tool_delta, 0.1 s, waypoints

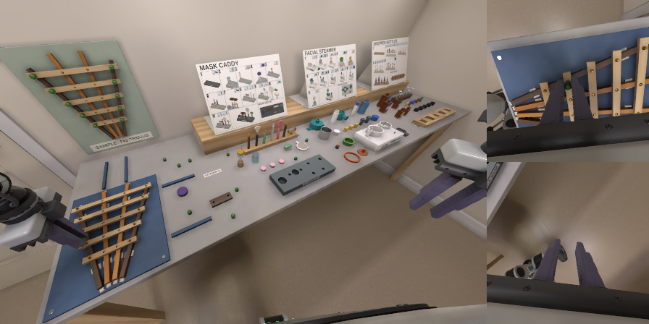R 430 346 195, 0 100 1, 86 0 -51, 30. L -469 485 172, 0 100 -1, -46 0 89, 14. Base. Head -7 45. Camera 543, 0 71 71, 100 0 0

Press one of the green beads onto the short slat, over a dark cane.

R500500500501499500500 L500500501499499500486 B501500500
